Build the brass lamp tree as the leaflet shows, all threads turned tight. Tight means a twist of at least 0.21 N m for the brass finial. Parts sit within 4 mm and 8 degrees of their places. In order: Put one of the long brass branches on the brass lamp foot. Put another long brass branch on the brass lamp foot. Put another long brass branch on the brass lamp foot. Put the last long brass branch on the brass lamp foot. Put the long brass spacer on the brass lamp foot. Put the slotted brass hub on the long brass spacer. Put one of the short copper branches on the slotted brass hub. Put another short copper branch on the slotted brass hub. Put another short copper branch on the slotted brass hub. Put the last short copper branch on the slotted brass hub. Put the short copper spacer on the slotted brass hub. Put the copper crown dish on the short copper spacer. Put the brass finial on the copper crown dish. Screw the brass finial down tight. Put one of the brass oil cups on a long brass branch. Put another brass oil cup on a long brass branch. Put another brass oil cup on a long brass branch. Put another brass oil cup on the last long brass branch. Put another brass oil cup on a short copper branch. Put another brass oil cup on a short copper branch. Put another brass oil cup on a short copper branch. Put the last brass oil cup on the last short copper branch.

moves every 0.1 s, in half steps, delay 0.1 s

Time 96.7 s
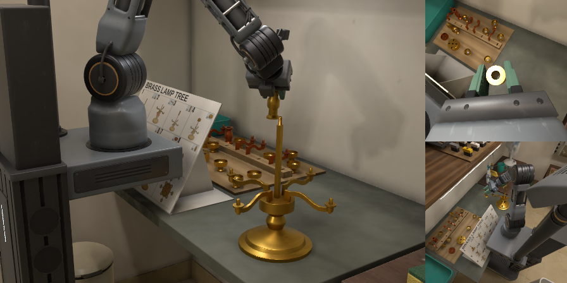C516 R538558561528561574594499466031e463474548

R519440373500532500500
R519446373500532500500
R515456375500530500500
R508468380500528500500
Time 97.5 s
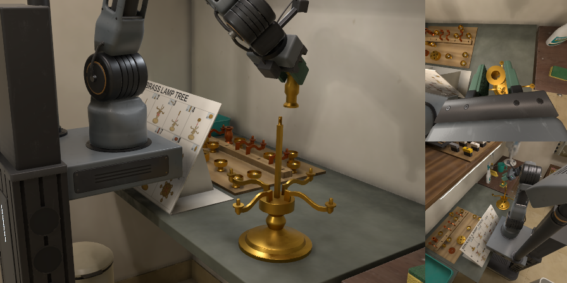C516 R541543516554561558574500432031e460474539

R500498498
hold
R498500498
R484500487
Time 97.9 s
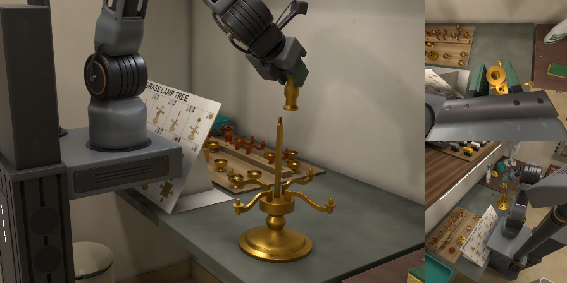C516 R541543515554562557573499432031e460474539

R471502477
R471508477
R478516483
R489526490
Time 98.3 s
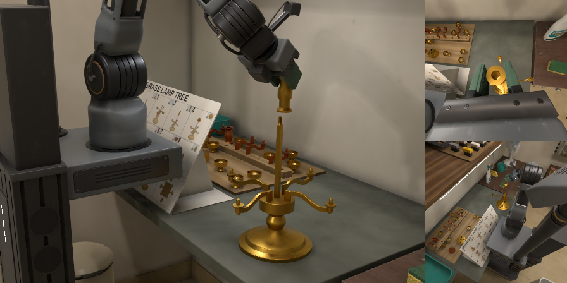C516 R537544512554562557573499432031e459474539

R496532497
R500534500
R500538500
R500556500
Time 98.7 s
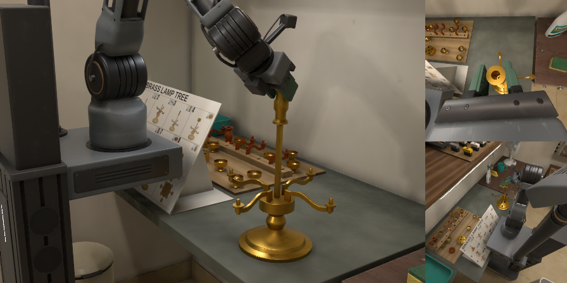C516 R536551511554562557573499432031e462476535

R500574500
R500588500
R500594500
R500596500500500500500
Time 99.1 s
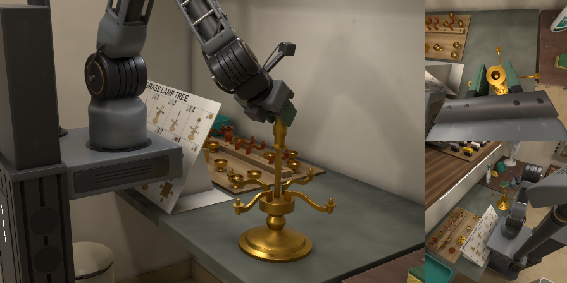C516 R536567510554562557573499432031e468481527

R500594500
R500580500
R500564500
R500542500
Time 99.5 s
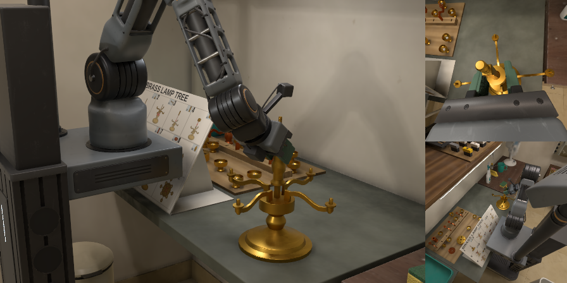C516 R536586510554561557573499432031e476488519

R500526500500500500513
R500512500
hold
hold
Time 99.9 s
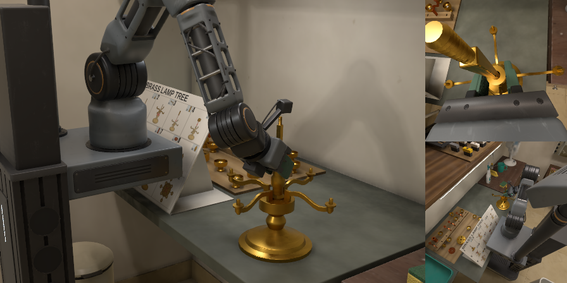C516 R536590510554561558573499432031e477490517

hold
hold
hold
hold
R500480500
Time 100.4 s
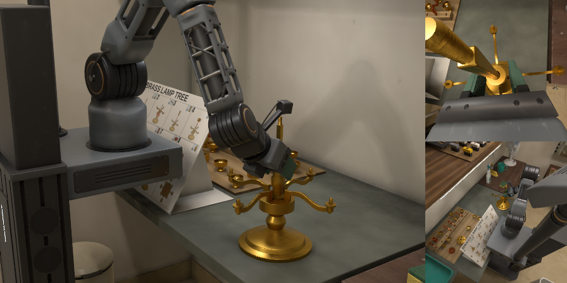C516 R536591510554561557573499432044e477490517

R500456502500500500540
R499426508500494500540
R497408518500486500540
R496396540498476500540
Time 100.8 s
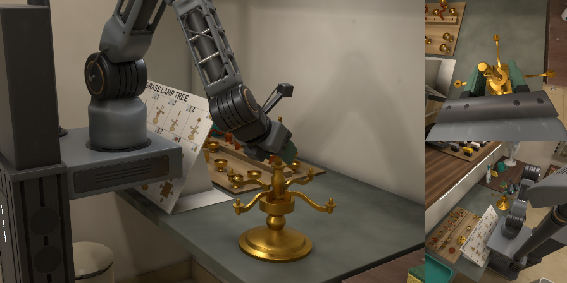C516 R536577512552562560576499435044e472484524

R494394564498470502540
R488404591498464502540
R483422609500462502534
R479444622500460502500
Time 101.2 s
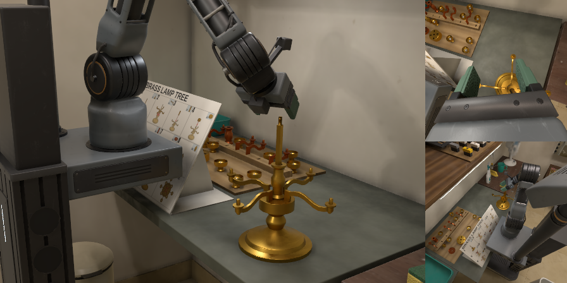C516 R533558529536563569589499455078e464475539

R476460630500456502500
R471476635500454500500
R469488633498454500500
R465500634498454500500
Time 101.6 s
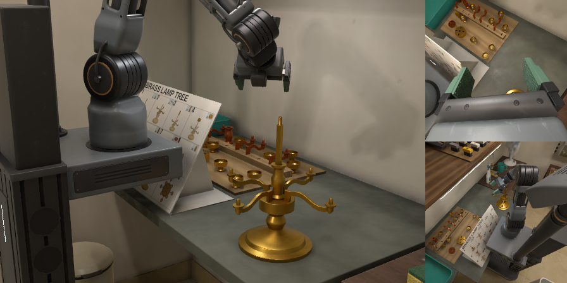C516 R528552556513565575599499485094e458472549

R461508634498454502500
R460516631500454500500
R458522627500452500500
R457532625498452500500
